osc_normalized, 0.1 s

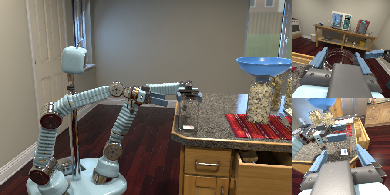R 459 257 1063, 54 81 -24, 83 -55 0, 94. L 541 343 1075, 76 -65 -1, -65 -76 0, 86. Camera 1384 -526 1382, -78 58 -25, 59 81 0

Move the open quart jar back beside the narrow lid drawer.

[0.000, 0.000, 0.000, 0.000, 0.000, 0.000, -0.99, 0.008, 0.022, 0.051, -0.002, -0.010, 0.027, -0.53]
